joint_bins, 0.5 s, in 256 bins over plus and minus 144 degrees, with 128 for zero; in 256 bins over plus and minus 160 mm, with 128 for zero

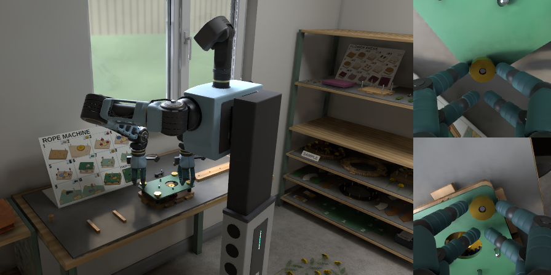R joints 37 31 -83 127 -139 98 123, 248 -49 76, 0 0 -100, -83 55 0, 31, tips 19 -24 130, 19 24 131, -19 10 127, -19 -10 127. L joints 93 26 -126 106 -97 56 -146, 395 93 77, 0 0 -100, -68 73 0, 30, tips 19 23 131, 19 -23 131, -19 -10 127, -19 10 127. Torso joints 763. Base. Camera -687 1075 820, 56 -76 -34, -79 -61 4

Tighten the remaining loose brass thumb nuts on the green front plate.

139 128 116 130 132 122 84 80 128 128 128 128 128 128 128 134 130 128 122 130 126 130 130 131 124 130 183 81 127 127 128 128 128 128 128 123 130 128 132 130 129 128 128 128
